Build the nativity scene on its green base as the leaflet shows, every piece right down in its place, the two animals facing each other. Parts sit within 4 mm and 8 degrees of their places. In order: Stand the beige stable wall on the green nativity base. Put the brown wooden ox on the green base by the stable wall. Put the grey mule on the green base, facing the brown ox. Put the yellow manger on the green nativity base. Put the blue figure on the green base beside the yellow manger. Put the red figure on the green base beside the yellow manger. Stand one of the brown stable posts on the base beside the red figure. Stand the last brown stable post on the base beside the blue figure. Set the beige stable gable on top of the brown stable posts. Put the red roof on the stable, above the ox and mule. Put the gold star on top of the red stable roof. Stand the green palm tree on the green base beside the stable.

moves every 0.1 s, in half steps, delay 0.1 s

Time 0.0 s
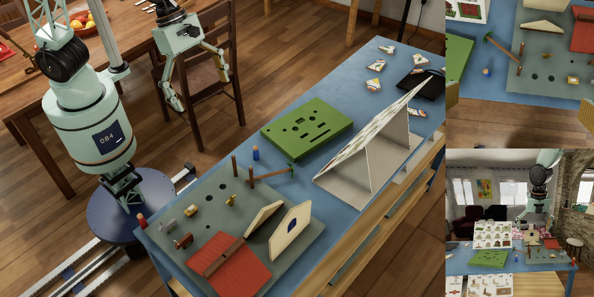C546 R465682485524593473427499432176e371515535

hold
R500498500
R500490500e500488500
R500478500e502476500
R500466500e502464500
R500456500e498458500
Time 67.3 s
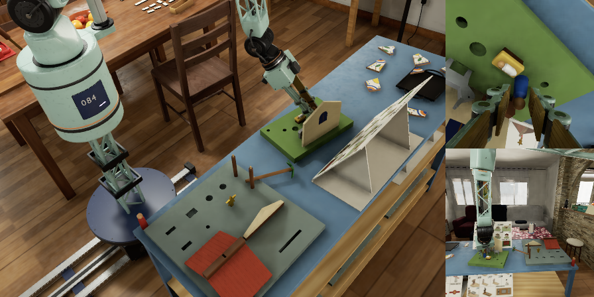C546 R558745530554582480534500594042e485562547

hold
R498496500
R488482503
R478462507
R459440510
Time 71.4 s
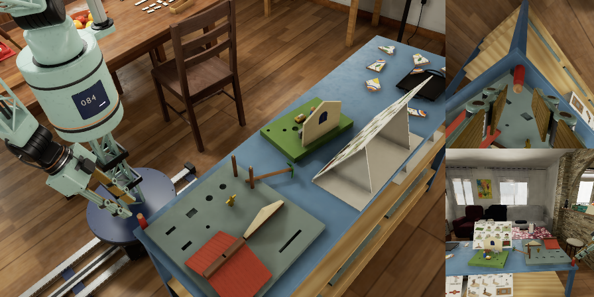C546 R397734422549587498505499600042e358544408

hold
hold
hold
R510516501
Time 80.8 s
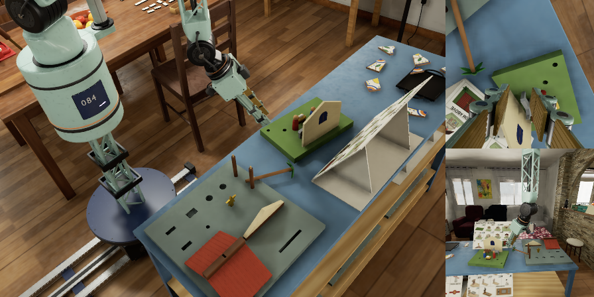C546 R502717490550587502494501600037e452526492

R393500408500502504500
R395510408
R405520414502502502500
R422530427
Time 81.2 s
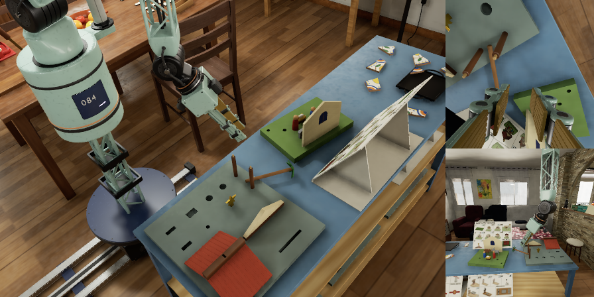C546 R483717474549587502495501600037e439526470

R451534449500502502500
R483534475
R504526492
hold
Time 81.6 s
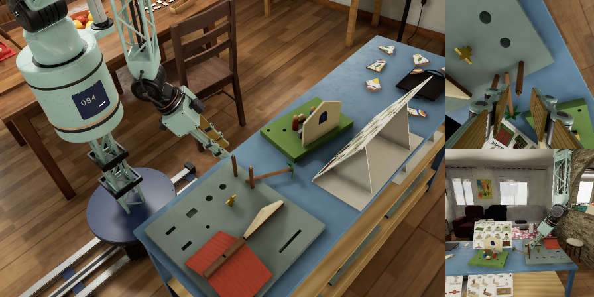C546 R475724465549587503495499600037e437533460

R502502498498502502500
R500498500
hold
R504510502
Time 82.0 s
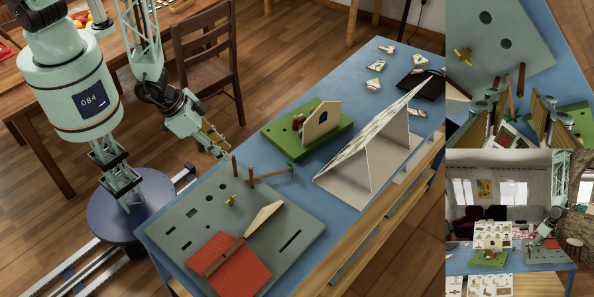C546 R476725465549587502496500600037e438533461

R514524503
R524540501
R528548502
R524546501
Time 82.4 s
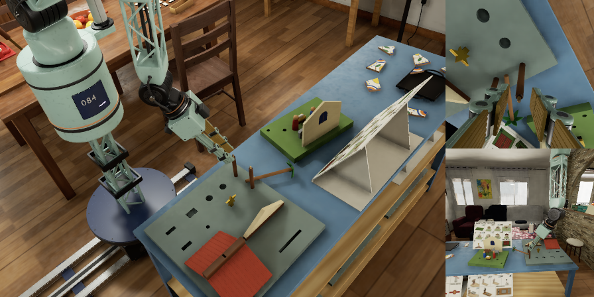C546 R480731466548588502496500600037e443540460

R518536501
R512520501
hold
hold
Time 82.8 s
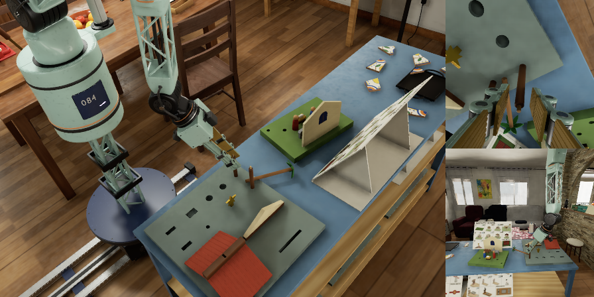C546 R482737466548588502496500600037e447545460

hold
R500500500500500500463
hold
hold
